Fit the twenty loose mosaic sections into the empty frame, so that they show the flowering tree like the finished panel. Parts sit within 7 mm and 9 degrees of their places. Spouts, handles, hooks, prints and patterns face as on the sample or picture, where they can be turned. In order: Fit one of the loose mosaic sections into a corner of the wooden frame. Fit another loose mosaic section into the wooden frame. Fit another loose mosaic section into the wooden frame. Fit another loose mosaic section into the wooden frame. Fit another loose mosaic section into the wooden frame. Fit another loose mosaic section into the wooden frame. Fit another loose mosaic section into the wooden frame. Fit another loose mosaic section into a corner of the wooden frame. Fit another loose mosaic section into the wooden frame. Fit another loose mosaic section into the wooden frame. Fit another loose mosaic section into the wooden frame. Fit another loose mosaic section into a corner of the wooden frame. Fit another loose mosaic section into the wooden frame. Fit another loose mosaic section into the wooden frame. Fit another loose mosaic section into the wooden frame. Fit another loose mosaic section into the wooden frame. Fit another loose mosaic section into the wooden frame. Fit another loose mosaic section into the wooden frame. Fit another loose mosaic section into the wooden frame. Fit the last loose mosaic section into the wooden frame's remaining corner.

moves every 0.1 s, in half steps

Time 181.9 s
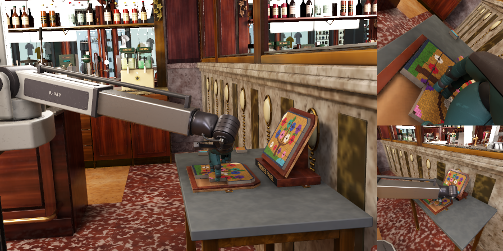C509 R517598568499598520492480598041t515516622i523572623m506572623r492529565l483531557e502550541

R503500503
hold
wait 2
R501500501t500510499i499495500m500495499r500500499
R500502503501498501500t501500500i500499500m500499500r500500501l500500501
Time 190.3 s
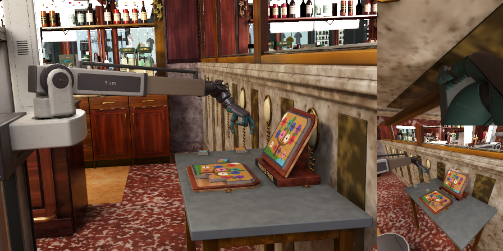C509 R561588706500600500593500464074t515503622i524592622m506592623r491531578l481532570e511536698

B532497500
R499496499500500500500 B519498500
hold
hold
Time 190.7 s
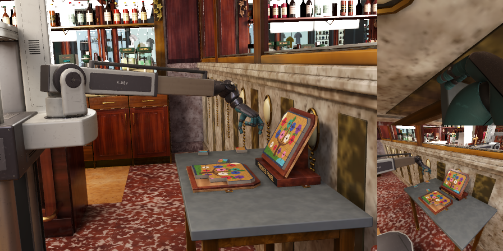C509 R568588706500600500594500465074t515503622i524592622m506592623r491531578l481532570e520536699

R497496497
hold
hold
hold
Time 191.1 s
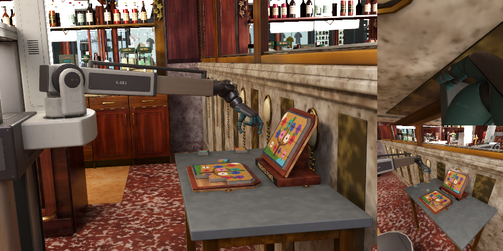C509 R567588706500600500594500465074t515503622i524592622m506592623r491531578l481532570e520536699

hold
R497498497500490500500t500502500i500498501m500498500
R494500497500478500500i500499500m500499500
R491500495500464500500t500508500i500496501m500496500r500499498l501500499
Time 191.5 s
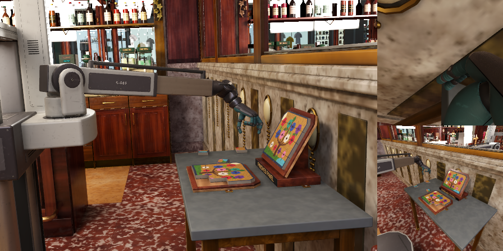C509 R566588706500600500597500475071t515504622i524591623m506591623r491531578l481532570e519536697

R493500496500452500500t500502500m500498500r500500499l501500500
R494498497500442500500t500504500m500497500
R497498503501438501500t501509499i500495500m500494499r500499497l501500498
R505500507503434500500t500499500i500501500m500499500r500500501l500501501
